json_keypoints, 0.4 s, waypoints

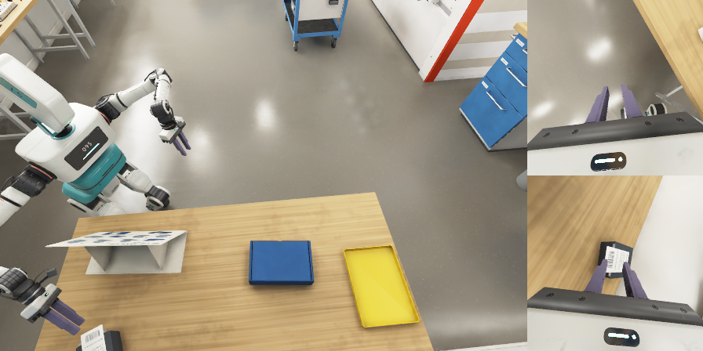R 534 -580 933, 71 -20 -67, 55 -44 71, 36. L 493 216 972, 17 0 -99, 2 -100 0, 30. Base. Camera 1180 -358 1960, -23 49 -84, 92 39 -2
{"right": {"points": [448.7, -556.7, 1013.7, 519.1, -568.1, 913.2, 549.9, -592.7, 953.3]}, "left": {"points": [472.2, 215.5, 1090.1, 493.2, 190.9, 971.9, 492.2, 240.7, 971.8]}, "base": [0.0, 0.0, 0.000]}

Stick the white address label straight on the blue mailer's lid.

{"right": {"points": [461.9, -562.1, 974.7, 532.2, -573.9, 874.1, 562.8, -598.8, 914.1]}, "base": [0.1, 0.1, 0.000]}
